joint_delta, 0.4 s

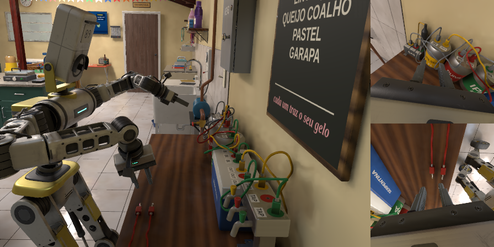R joints 101 72 -96 115 -74 72 -69, 412 -241 125, 14 37 -92, -92 -30 -26, 32. L joints 113 68 -99 132 44 -95 89, 474 328 254, 77 42 -48, 49 -87 1, 32. Torso joints 407. Base. Camera 619 -1019 553, -10 95 -28, 99 11 2

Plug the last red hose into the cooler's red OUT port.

R437472444404613407441500 L501500501500502499499500 T499 B500500500
